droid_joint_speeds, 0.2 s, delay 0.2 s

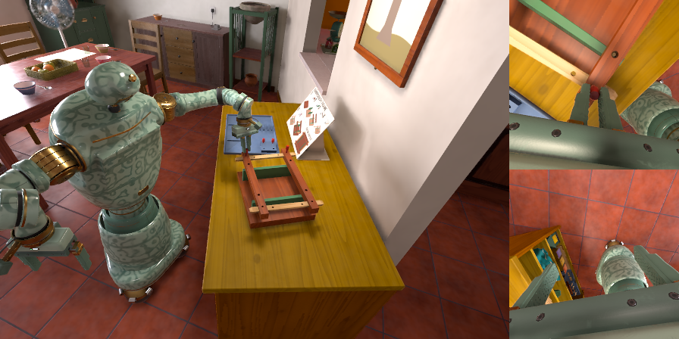R joints 154 88 -113 120 -132 144 -144, 387 -425 230, 0 0 -100, -86 -51 0, 110. L joints 88 72 -57 117 129 -117 53, 489 340 163, 17 -10 -98, -50 -87 0, 14. Torso joints 189. Base. Camera 937 -519 851, -32 70 -64, 88 47 6

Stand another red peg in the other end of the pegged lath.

[0.00, 0.00, 0.00, 0.00, 0.00, -0.01, 0.00, 0.00, 0.00, 0.00, 0.00, 0.00, 0.00, 0.00, 0.00, 0.73, 0.001, 0.000, 0.000, 0.00]
